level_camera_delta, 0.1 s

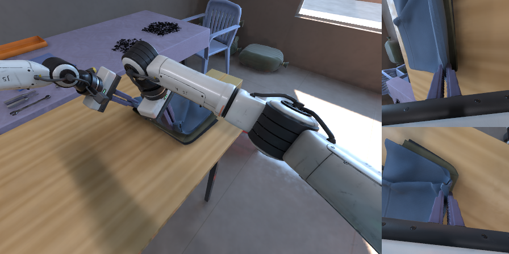R -67 422 374, 14 97 17, -36 21 -91, 8. L -225 423 489, 37 80 48, -48 61 -63, 6. Base. Head 3 49. Camera 497, 0 76 65, 100 0 0

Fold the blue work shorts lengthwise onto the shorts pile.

R499505498499500501498 L498506498501500500498 B500500500 E501500
